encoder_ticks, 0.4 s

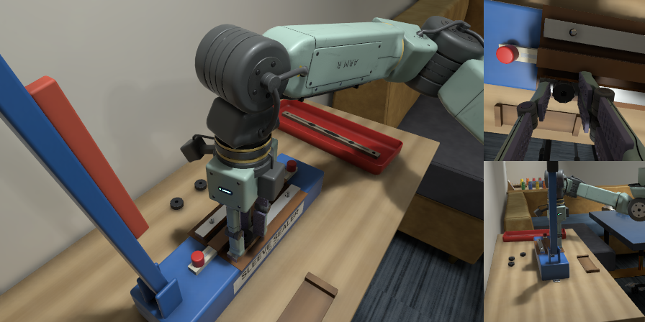R joints 27 103 -75 109 -72 99 67, 610 226 93, 0 0 -100, 33 -94 0, 33. Torso joints 539. Base. Camera 394 417 461, 58 -51 -63, -67 -74 -2
2351,3225,1196,3293,1229,3176,2810,33,539,0,0,2048

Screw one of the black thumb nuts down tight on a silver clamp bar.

2347,3216,1200,3292,1223,3185,2223,33,540,0,0,2048
